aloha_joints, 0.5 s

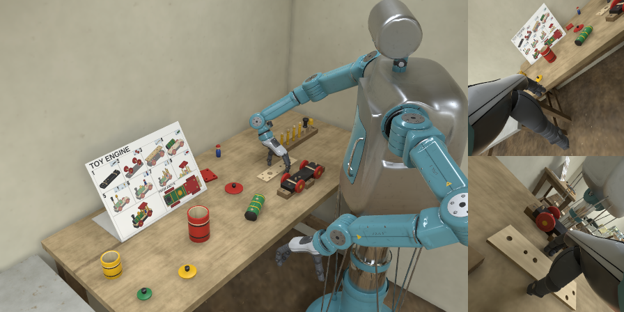R joints 51 42 -80 48 103 -85 -145, 358 -368 16, 0 0 -100, -81 59 0, 76, tips 15 1 125, 22 92 126, 4 92 126. L joints 90 105 -126 129 58 -24 9, 285 376 175, 1 0 -100, -89 45 -1, 96, tips 15 12 123, 21 -106 124, 4 -106 125. Torso joints 448. Base. Camera 368 1275 1092, 9 -84 -53, -99 -10 -1
[1.578, 1.828, -2.195, 2.260, 1.008, -0.426, 0.163, 1.00, 0.015, 0.012, 0.123, 0.021, -0.106, 0.124, 0.004, -0.106, 0.125, 0.886, 0.725, -1.390, 0.841, 1.794, -1.491, -2.531, 0.79, 0.015, 0.001, 0.125, 0.022, 0.092, 0.126, 0.004, 0.092, 0.126, 0.448, 0.000, 0.000, 0.000]

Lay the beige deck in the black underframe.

[1.579, 1.827, -2.196, 2.260, 1.008, -0.426, 0.164, 1.00, 0.015, 0.012, 0.123, 0.021, -0.106, 0.124, 0.004, -0.106, 0.125, 0.884, 0.715, -1.389, 0.822, 1.792, -1.490, -2.541, 0.71, 0.015, 0.005, 0.125, 0.022, 0.088, 0.126, 0.004, 0.087, 0.125, 0.448, 0.000, 0.000, 0.000]
